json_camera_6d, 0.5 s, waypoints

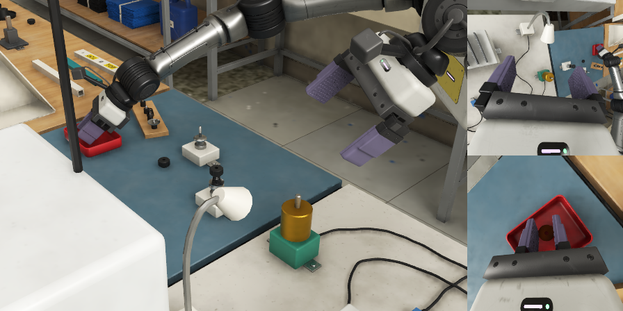R -330 -53 1350, -71 66 25, -18 -52 84, 27. L 126 -41 718, -69 60 41, -31 -76 58, 94. Base. Camera 1490, 1 -85 -52
{"right": {"position": [-0.330, -0.053, 1.350], "rotation": [-0.684, -0.546, -0.485, -0.182, -0.516, 0.837], "gripper": 0.027}, "left": {"position": [0.126, -0.041, 0.718], "rotation": [-0.652, -0.270, -0.709, -0.313, -0.756, 0.576], "gripper": 0.094}, "base": [0.000, 0.000, 0.000]}

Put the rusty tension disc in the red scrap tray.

{"right": {"position": [-0.330, -0.053, 1.349], "rotation": [-0.681, -0.544, -0.490, -0.188, -0.517, 0.835], "gripper": 0.042}, "left": {"position": [0.126, -0.041, 0.718], "rotation": [-0.652, -0.270, -0.708, -0.312, -0.756, 0.575], "gripper": 0.094}, "base": [0.000, 0.000, 0.000]}
